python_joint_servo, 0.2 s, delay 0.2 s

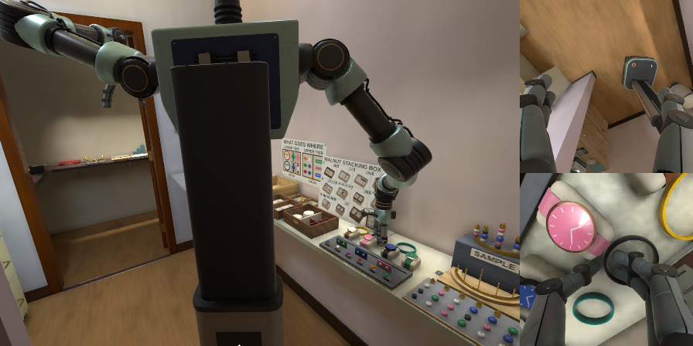R joints -14 40 71 45 -62 -2, 299 -527 18, 0 0 -100, 98 -20 0, 14, tips 0 -16 145, 12 15 146, -12 15 146. L joints 12 115 104 -63 96 -78, 384 487 613, 0 0 -100, 0 -100 0, 126, tips 0 75 145, 12 -74 147, -12 -74 147. Torso joints 935. Base. Camera -601 -89 569, 96 5 -26, 4 -100 -5
right.servo_j([-0.238, 0.695, 1.241, 0.779, -1.086, -0.037])
right.gripper.move(0.014)
right.move_thumb(0.000, -0.016, 0.145)
right.move_index(0.012, 0.015, 0.146)
right.move_middle(-0.012, 0.015, 0.146)
left.servo_j([0.205, 2.006, 1.809, -1.102, 1.671, -1.354])
left.gripper.move(0.126)
left.move_thumb(0.000, 0.075, 0.145)
left.move_index(0.012, -0.074, 0.147)
left.move_middle(-0.012, -0.074, 0.147)
torso.move(0.935)
base.move(0.000, 0.000, 0.000)

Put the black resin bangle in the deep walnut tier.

right.gripper.move(0.000)
right.move_thumb(0.000, -0.010, 0.145)
right.move_index(0.012, 0.008, 0.146)
right.move_middle(-0.012, 0.008, 0.147)
left.servo_j([0.203, 2.007, 1.808, -1.102, 1.670, -1.355])
